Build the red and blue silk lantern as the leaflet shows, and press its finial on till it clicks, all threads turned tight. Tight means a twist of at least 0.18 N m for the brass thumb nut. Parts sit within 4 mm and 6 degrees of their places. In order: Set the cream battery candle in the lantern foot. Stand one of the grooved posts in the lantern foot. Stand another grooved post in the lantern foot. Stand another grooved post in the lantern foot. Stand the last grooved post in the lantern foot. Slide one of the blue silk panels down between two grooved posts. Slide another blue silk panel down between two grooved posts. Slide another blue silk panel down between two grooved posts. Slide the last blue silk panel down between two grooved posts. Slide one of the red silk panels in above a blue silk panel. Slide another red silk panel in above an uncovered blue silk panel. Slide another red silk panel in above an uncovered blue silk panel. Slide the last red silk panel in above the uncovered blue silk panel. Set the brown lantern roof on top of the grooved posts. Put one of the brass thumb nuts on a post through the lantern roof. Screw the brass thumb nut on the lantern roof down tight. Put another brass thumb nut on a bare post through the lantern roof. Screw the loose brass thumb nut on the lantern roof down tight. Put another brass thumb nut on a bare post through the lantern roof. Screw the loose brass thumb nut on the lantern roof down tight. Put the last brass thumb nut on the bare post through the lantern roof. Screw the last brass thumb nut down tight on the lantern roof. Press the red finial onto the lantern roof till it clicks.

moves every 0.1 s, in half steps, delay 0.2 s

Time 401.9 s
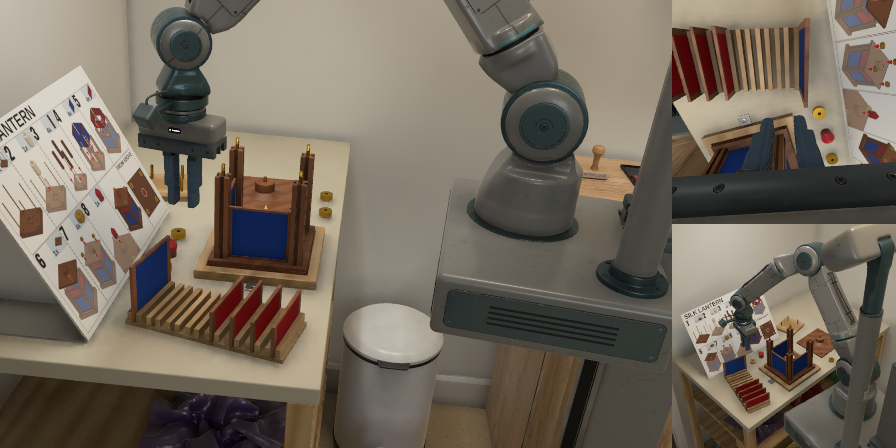C526 R452616488501600500403501525019e517503510

R485534486
R496518496
hold
hold
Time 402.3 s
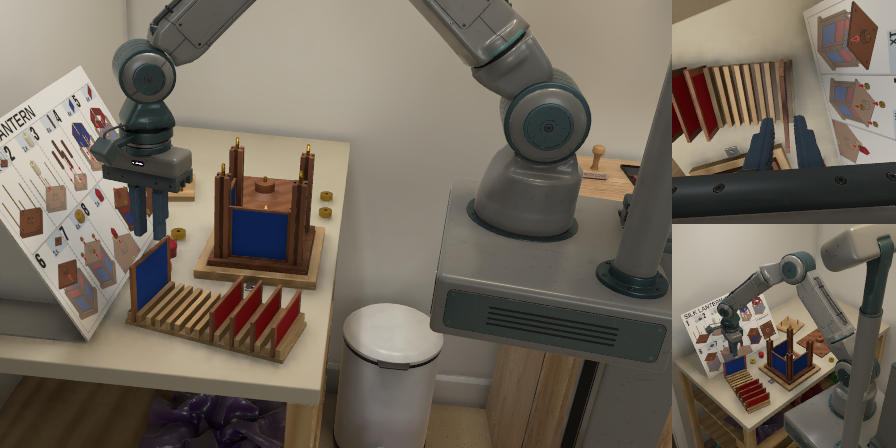C526 R444625481501600500404501528019e508512506

hold
R501510501
R501524501
R501536501
R500540500
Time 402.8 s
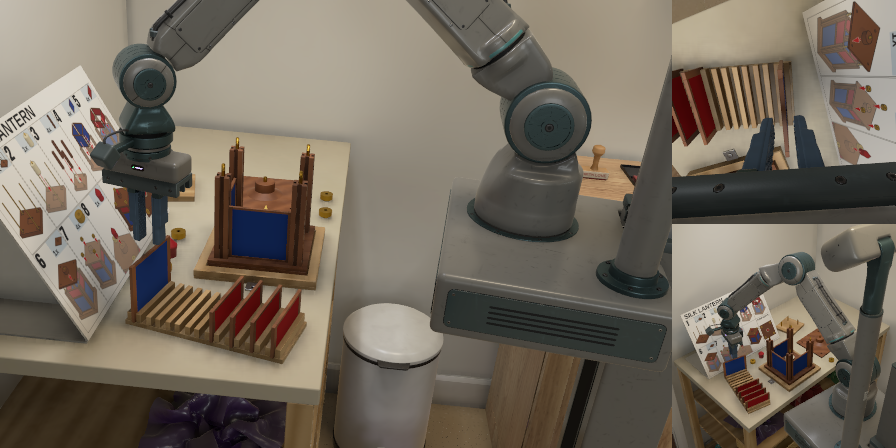C526 R444626481500600500404500528019e507512506

R500534500
R500524500
R500514500
hold
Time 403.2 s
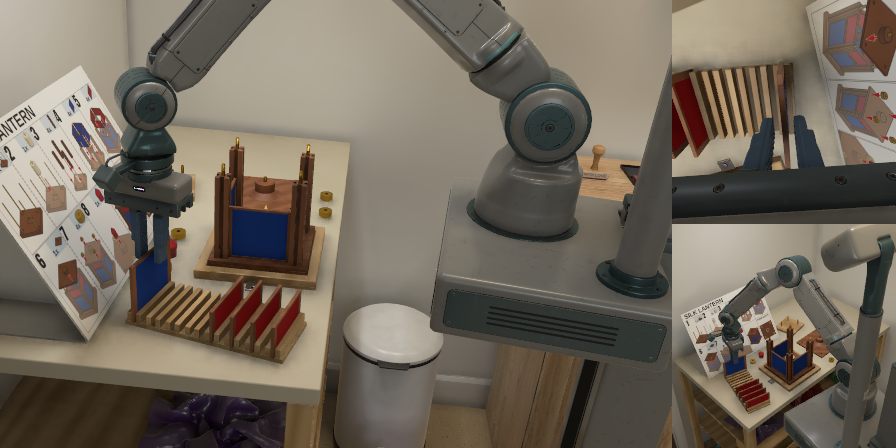C526 R444634481500600500404500528019e504516506

hold
R501498501500500500481
hold
hold
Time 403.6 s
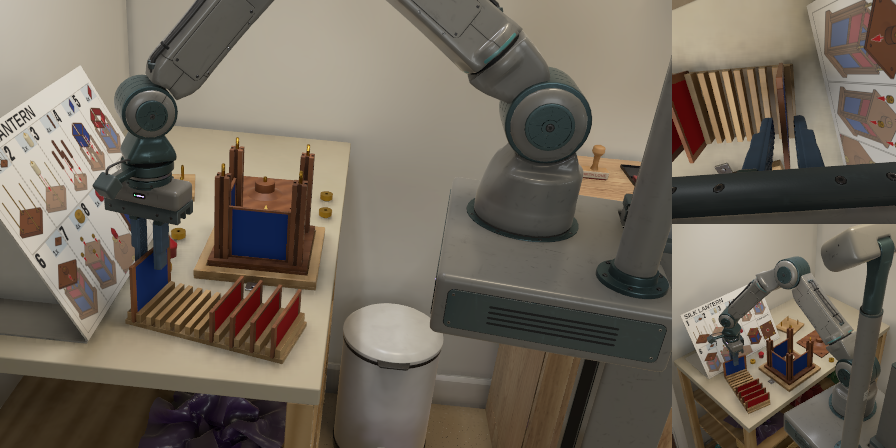C526 R444636481500600500404500528019e503517506

hold
hold
hold
R500482500
R500458500500502500500
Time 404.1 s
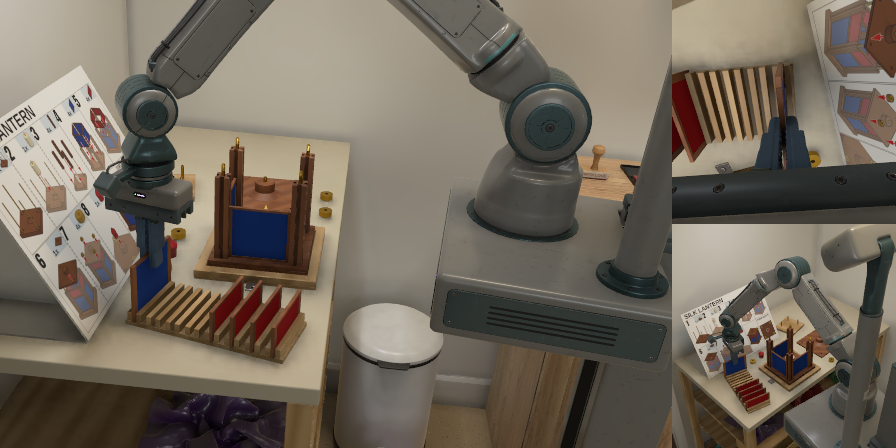C526 R444636481500600500404500528004e503517506

R505428507500506500500
R511408515500510500500
R518392530500518500500
R527386544500526500500
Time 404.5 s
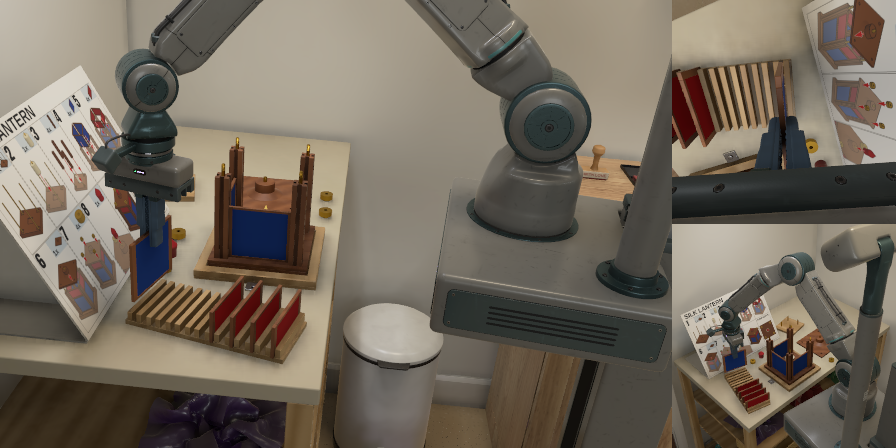C526 R444628482500600500405500530004e507512506

R533384552500532500500
R536386555499536499500
R541398565500540497500
R547414576501546499500
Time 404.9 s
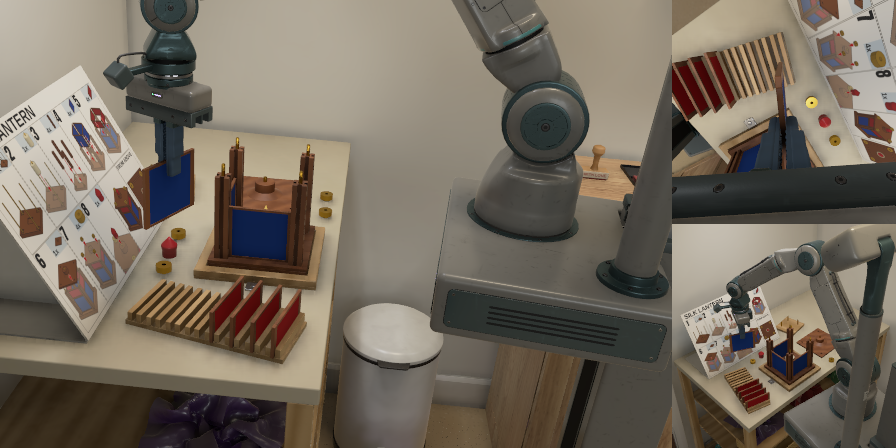C526 R449604490499600500411499546004e522499509

R555444591500556500500
R565470604499564499500
R570484610499568499500
R570488610501570499500
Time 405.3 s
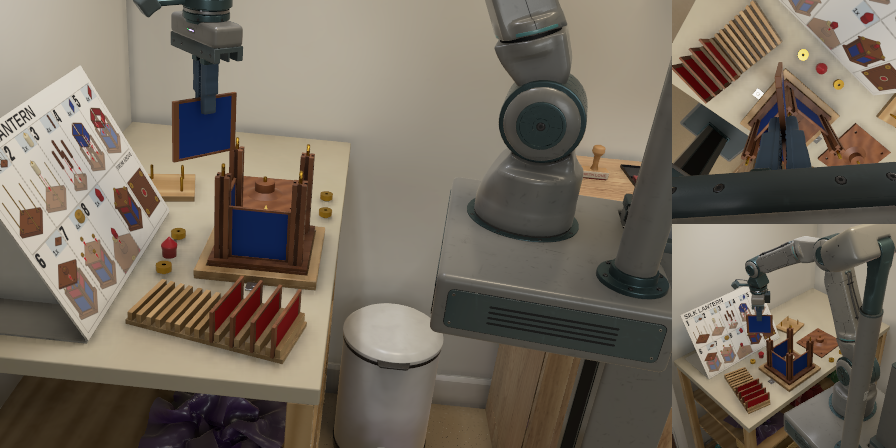C526 R461585509499600500437500578004e539489511

R570496610501570499500
R566508605500566500500
R551532583500550500500
R533550555501534499500
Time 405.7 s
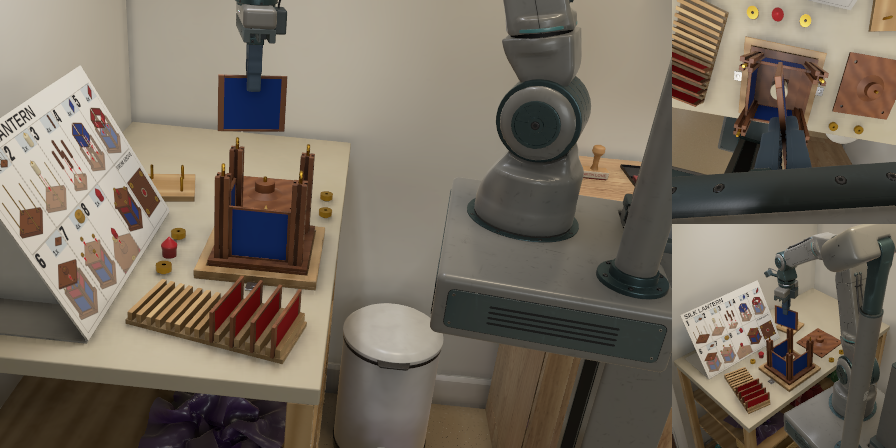C526 R475584533500600499484500599004e550485512

R514552526501516499500
R503540508
R501522501
R501508499500500500500
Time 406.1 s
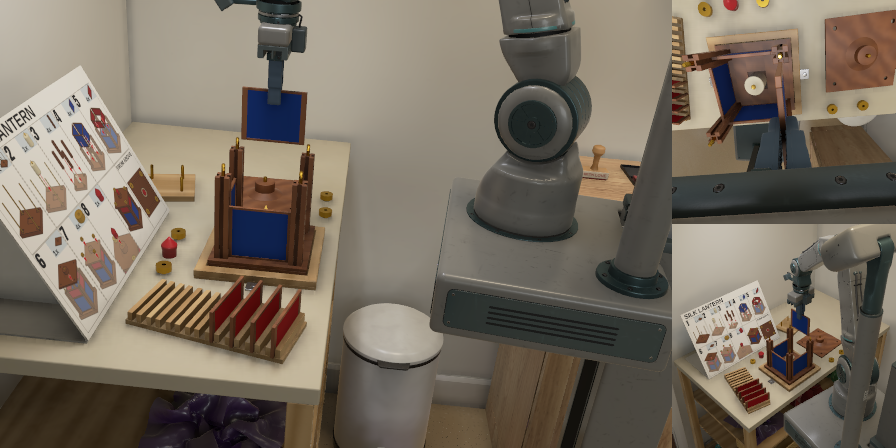C526 R481593543500600500505500600004e550485516

hold
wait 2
R499502499
R499506499
R500510500
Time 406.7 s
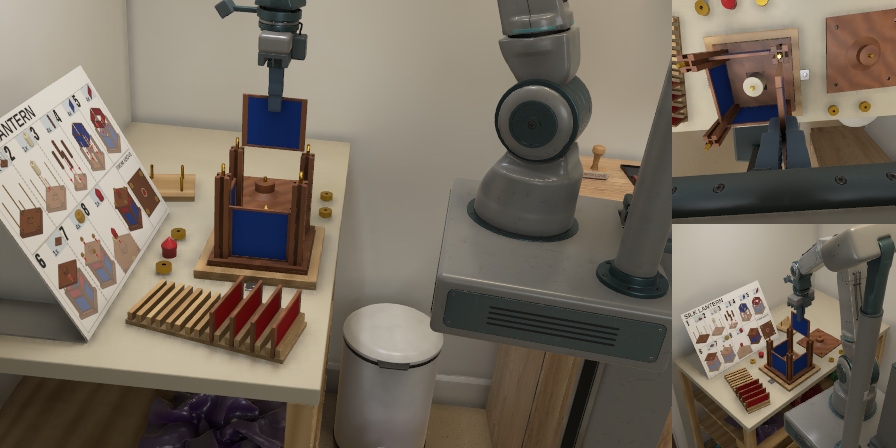C526 R482595543500600500505500600004e549486516

R500510500
R500510500
R500512500
R500512500
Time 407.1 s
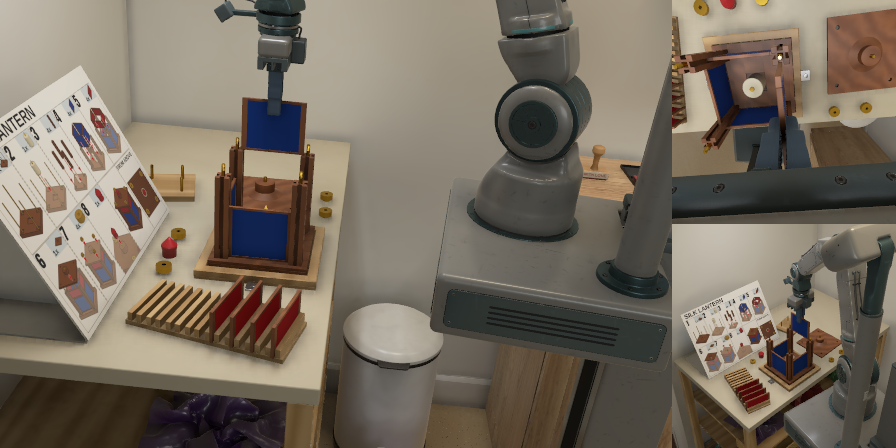C526 R481597543500600500505500600004e548486517

R500508500
hold
hold
R500502500
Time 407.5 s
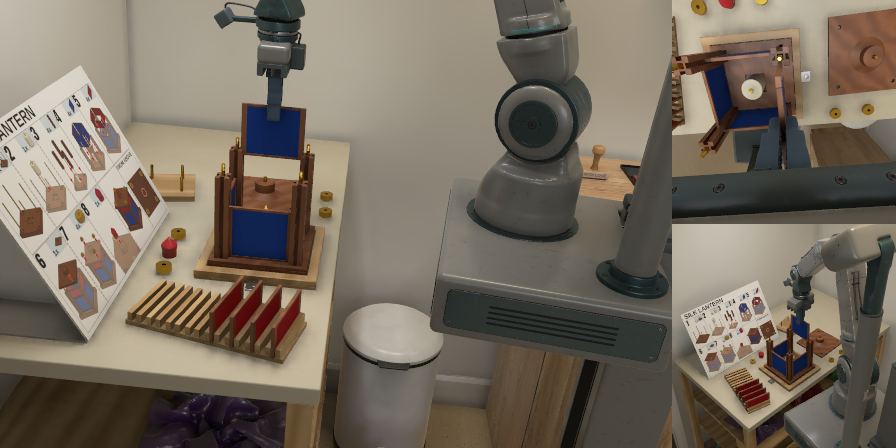C526 R481599543500600500505500600004e546487517

R500514500
R500532500
R500554500
R500572500
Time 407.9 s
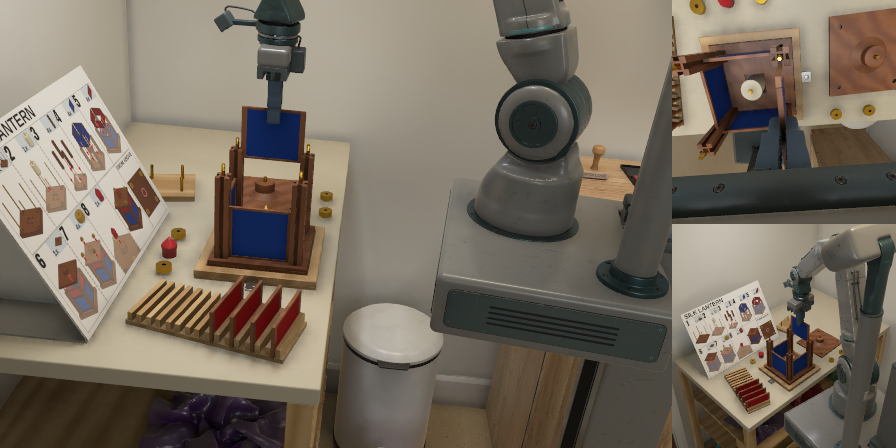C526 R481600543500600500505500600004e546487518

R500582500
R500584500
R500580500
R500574500
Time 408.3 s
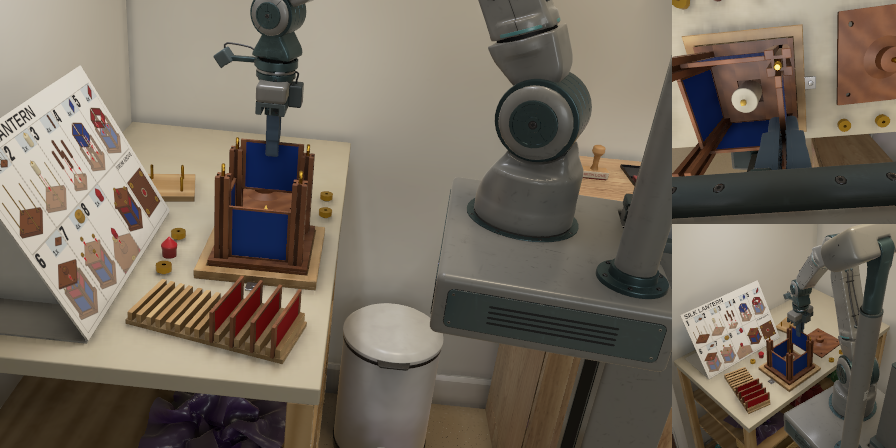C526 R481617543500600500505500600004e538492522

R500556500
R500536500
R501516501
R501506501
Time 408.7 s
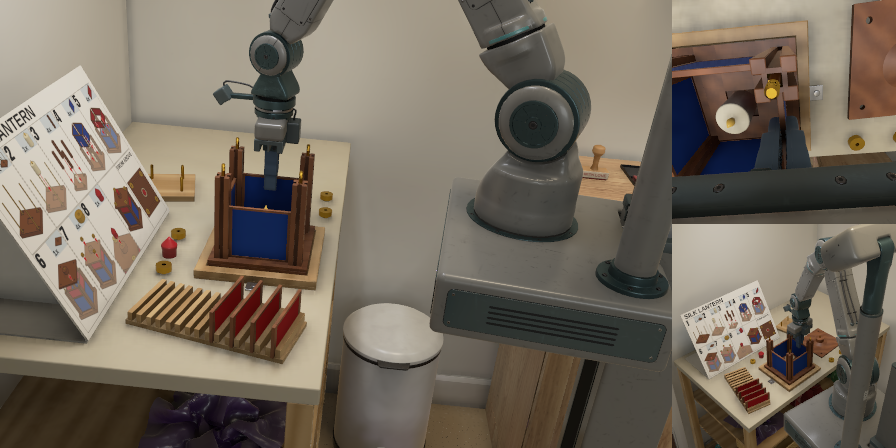C526 R481631543500600500505500600004e528498526

hold
hold
hold
R500500500
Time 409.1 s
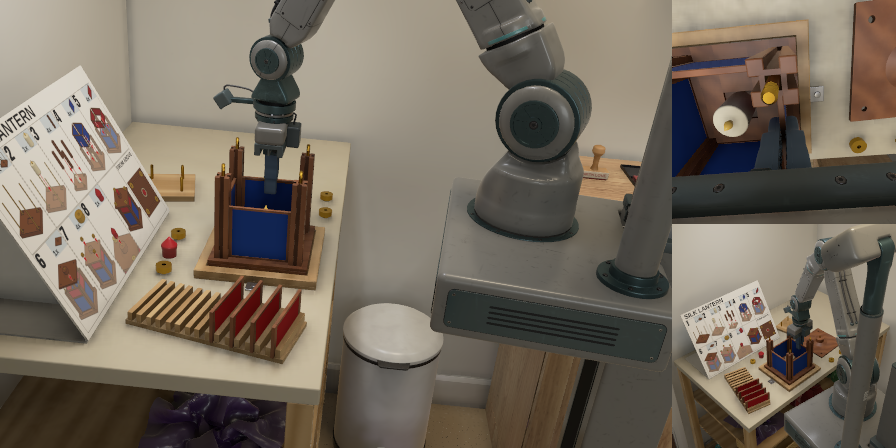C526 R481632543500600500505500600004e527499527

hold
hold
hold
R500500500500500500515
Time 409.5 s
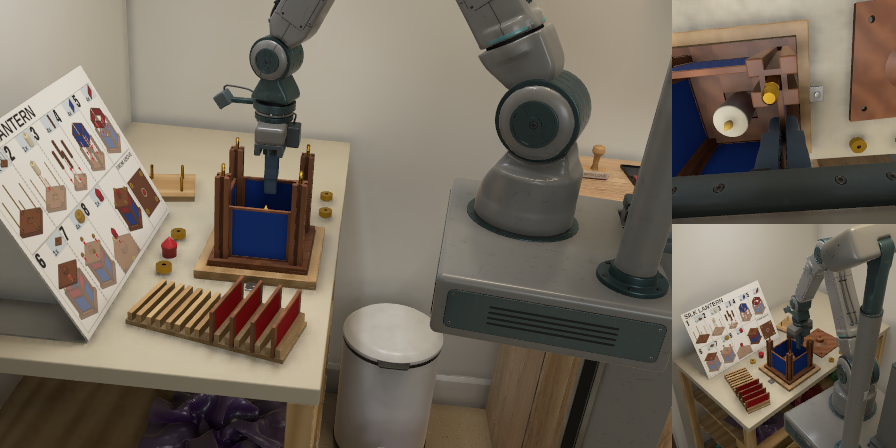C526 R481632543500600500505500600004e527499527

hold
hold
hold
hold
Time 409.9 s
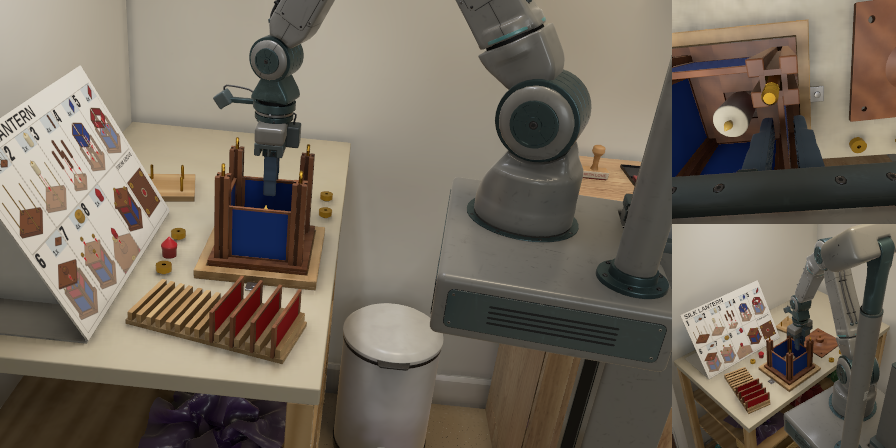C526 R481632543500600500505500600019e527499527

hold
hold
R500486500
R501468499
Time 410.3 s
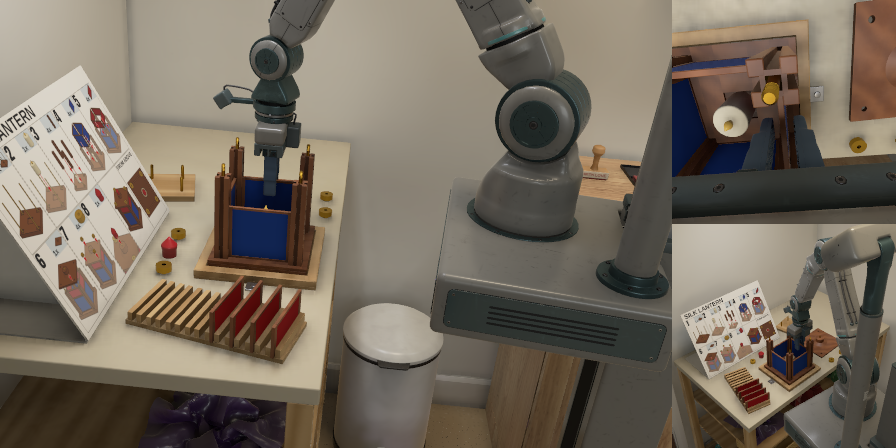C526 R481632543500600500505500600019e527499527

R500444492500496500500
R496430478500488500500
R492440441500468500500
R488462404500448500500
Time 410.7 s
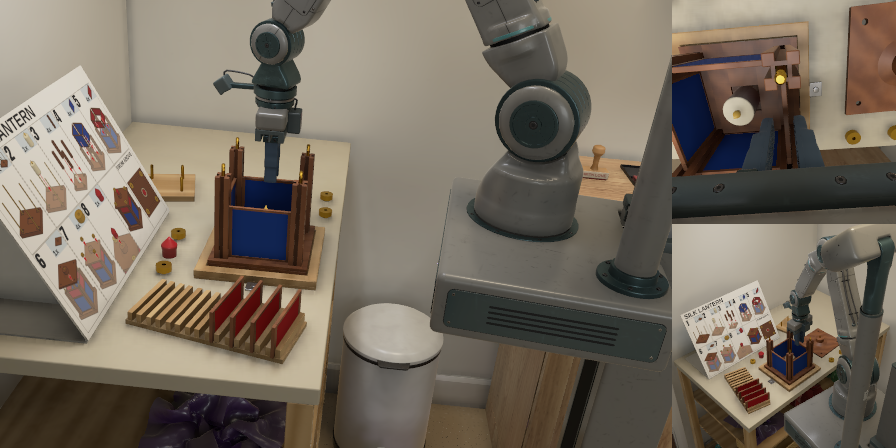C526 R481623542500600500503500600019e531496525

R484484385500438500500
R482498380500434500500
R484508382500434500500
R484516382500436500500
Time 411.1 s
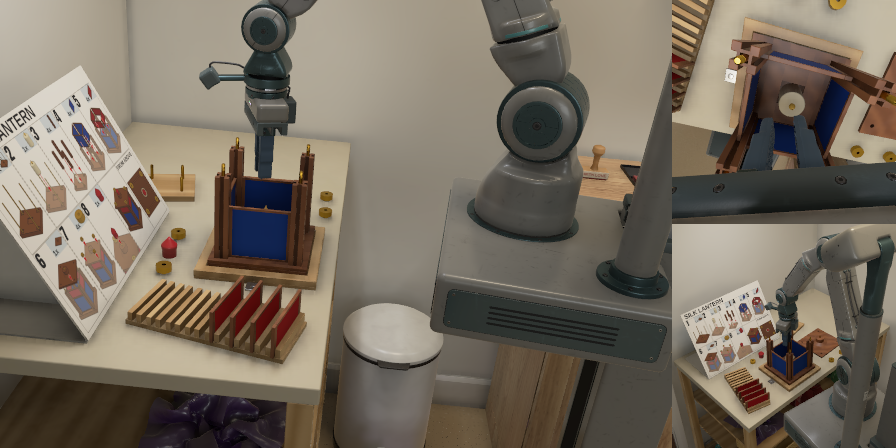C526 R479616525500600500472500596019e537491517

R484524382500436500500
R483530383499436499500
R484538387499438499500
R486546397500444500500
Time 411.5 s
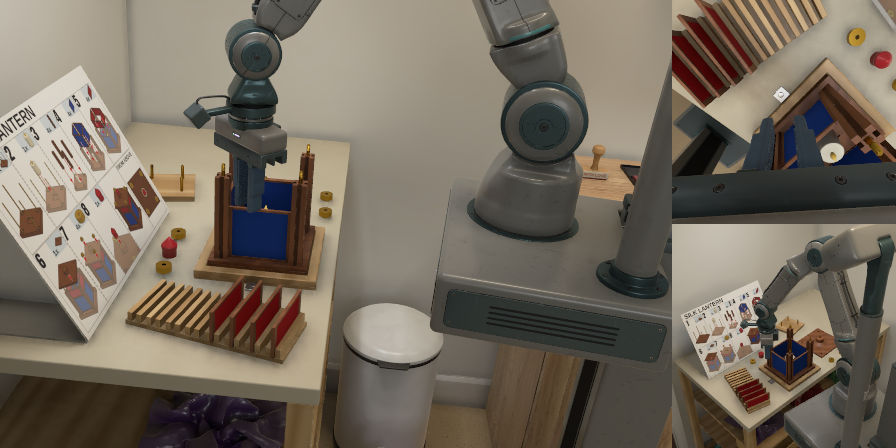C526 R476620496500600500426500567019e531493510

R490550417499454501500
R492552438499466501500
R494544465499480501500
R498534485500492500500
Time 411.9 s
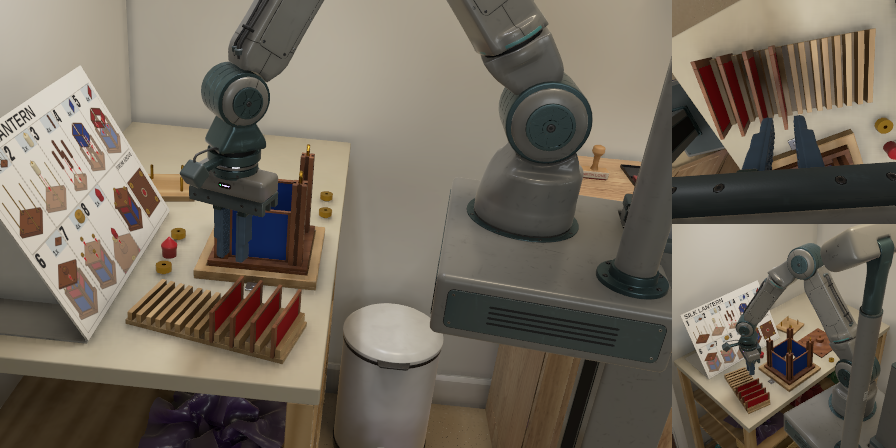C526 R473630476500600500406500534019e520500503

R501518496500498500500
hold
hold
hold
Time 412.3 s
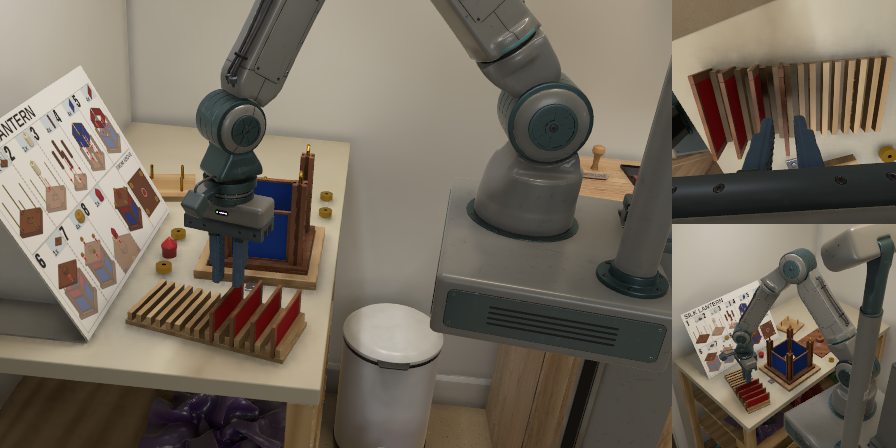C526 R473636473500600500404500528019e515505499

R500510500
R500522500
R500536500
R500540500
R500536500
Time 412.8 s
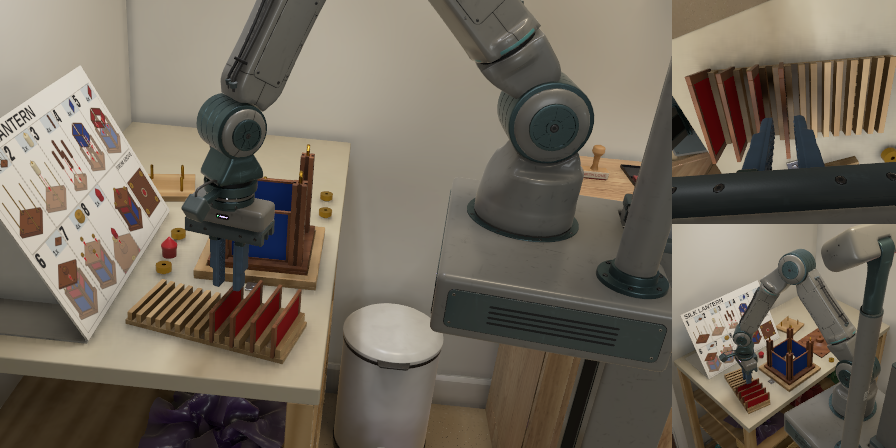C526 R473638473500600500404500528019e513506499

R499524501
R500512500
hold
hold
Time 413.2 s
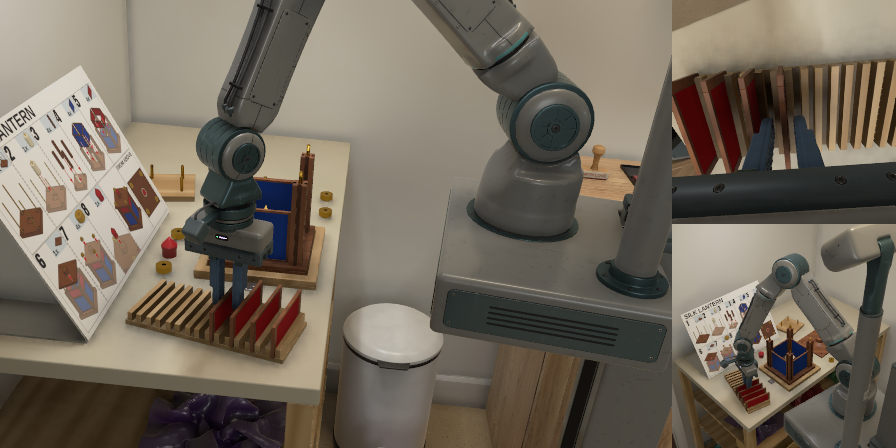C526 R473646473500600500404500528019e509510497

R500500500500500500481
hold
hold
hold
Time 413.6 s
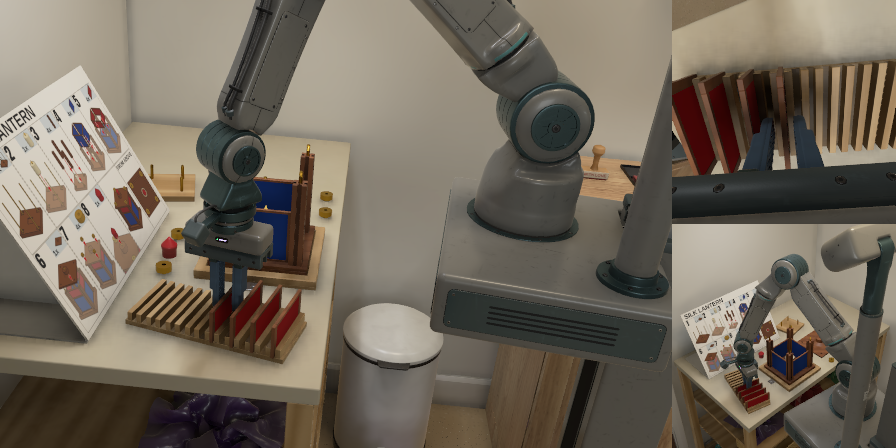C526 R473646473500600500404500528005e509511497

hold
hold
R500482500
R501460501500502500500
R502434510500508500500
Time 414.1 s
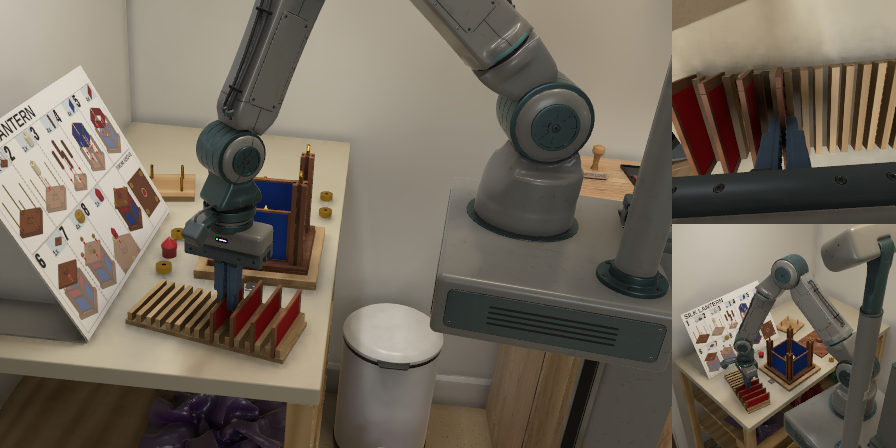C526 R473646473500600500404500528004e509511497

R504416520500518500500
R507406542500540500500
R512404563500560500500
R514410576499572499500
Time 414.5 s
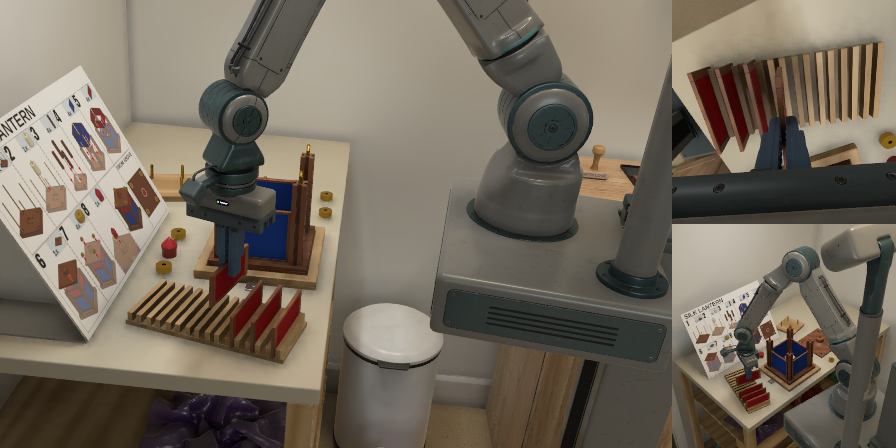C526 R473631476500600500407500538004e517503500

R516418580499576499500
R516422580500576500500
R516424580500576500500
R517432579500576500500
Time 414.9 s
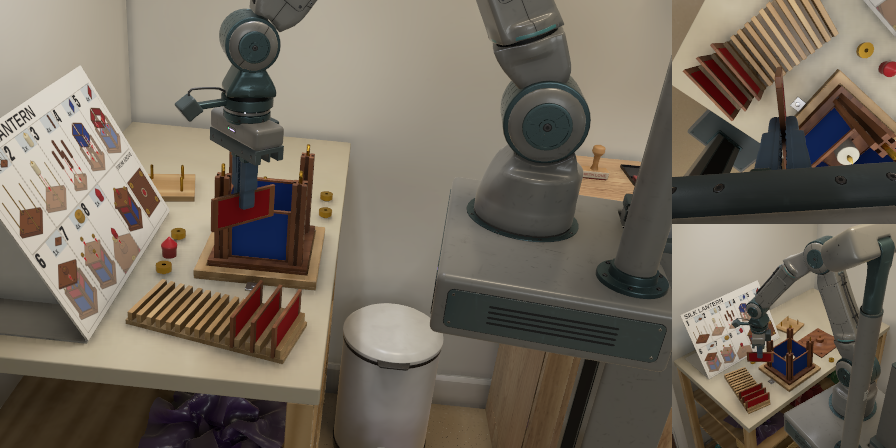C526 R476612492499600499440500580004e534491506

R514444576500572500500
R511478565500560500500
R508512548500544500500
R504532525501524499500
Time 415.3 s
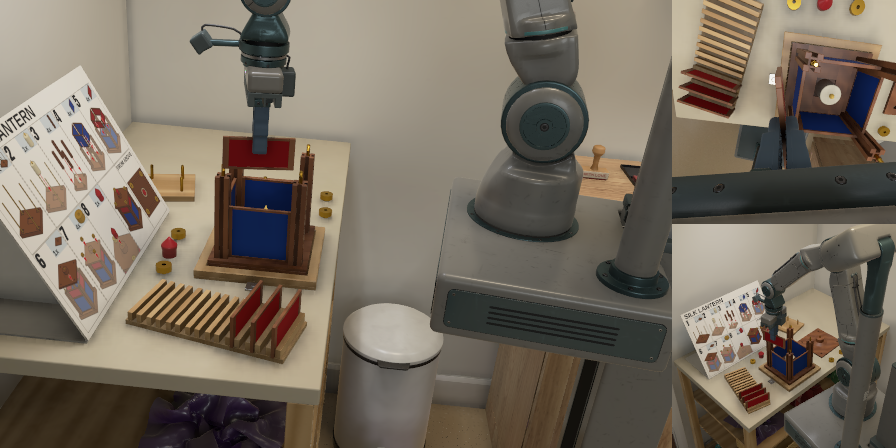C526 R479599508499600500489500599004e548485507

R502534510
R500522500
hold
hold
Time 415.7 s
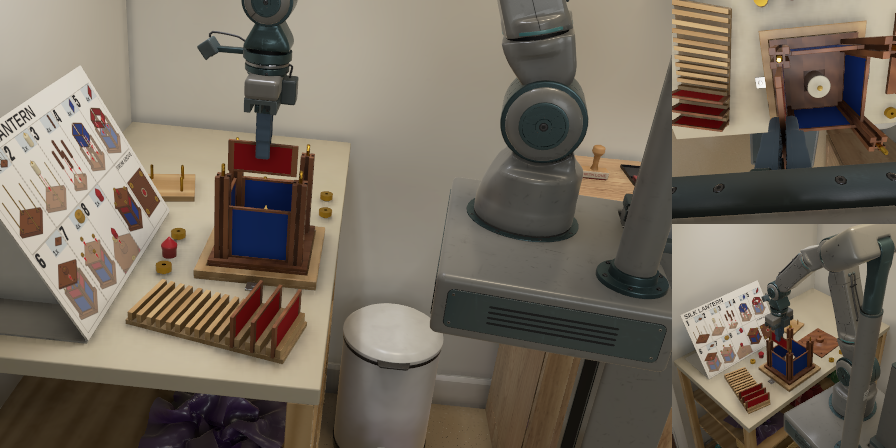C526 R480605513500600500505500600004e545486508

hold
R500502500
R499504501497502500500
R500508503
R499510501
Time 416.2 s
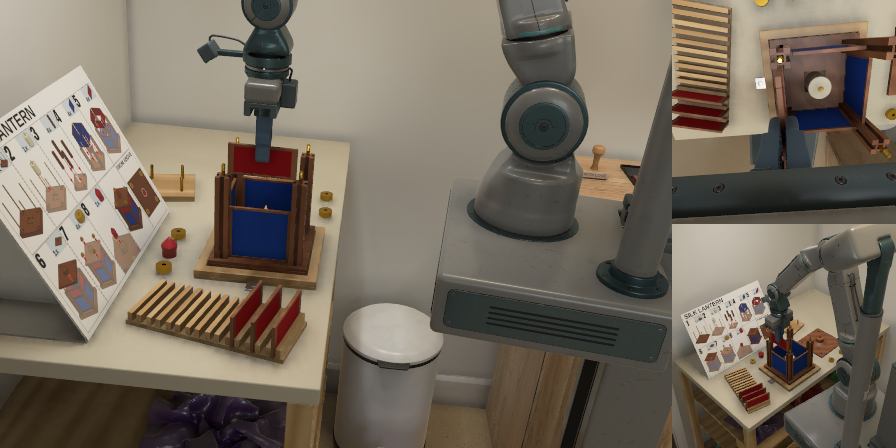C526 R480605513499600500505500600004e544486508

R500510500
R501510499
R501512501
R500512500
